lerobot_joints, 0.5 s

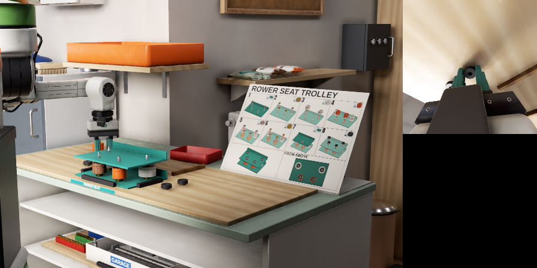R joints -21 77 87 70 -77 -89 -61, 877 -175 29, 0 0 -100, 20 -98 0, 27. Torso joints 428. Base. Camera -1092 -309 449, 98 -9 -17, -9 -100 0
{"j1.pos": -20.5, "j2.pos": 77.3, "j3.pos": 86.7, "j4.pos": 69.7, "j5.pos": -77.1, "j6.pos": -88.5, "j7.pos": -60.6, "grip.pos": 29, "t1.pos": 428.4, "forward.pos": 0.0, "left.pos": 0.0, "turn_left.pos": 0.0}

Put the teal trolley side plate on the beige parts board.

{"j1.pos": -20.6, "j2.pos": 77.5, "j3.pos": 86.6, "j4.pos": 69.9, "j5.pos": -77.1, "j6.pos": -88.8, "j7.pos": -60.8, "grip.pos": 42, "t1.pos": 428.4, "forward.pos": 0.0, "left.pos": 0.0, "turn_left.pos": 0.0}
